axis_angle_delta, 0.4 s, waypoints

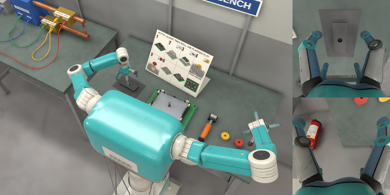R 390 -530 215, 55 -14 -83, 70 61 36, 126, tips 0 -92 110, 92 0 111, 0 92 111, -92 0 111. L 426 330 102, 3 -2 -100, -77 -63 -1, 116, tips 0 65 123, 64 0 123, 0 -64 123, -64 0 123. Base. Camera -478 -402 1522, 48 31 -82, 50 -87 -4

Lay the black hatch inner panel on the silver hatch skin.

right position: -0.1 0.0 0.1; rotation: 0.26 0.92 -0.29 0.1; thumb: 0.0 0.0 0.0; index: 0.0 0.0 0.0; middle: 0.0 0.0 0.0; ring: 0.0 0.0 0.0
left position: 1.0 -0.6 -2.4; rotation: 0.82 0.58 0.02 2.8; thumb: 0.0 0.0 0.0; index: 0.0 0.0 0.0; middle: 0.0 0.0 0.0; ring: 0.0 0.0 0.0
base: 0.0 0.0 0.1
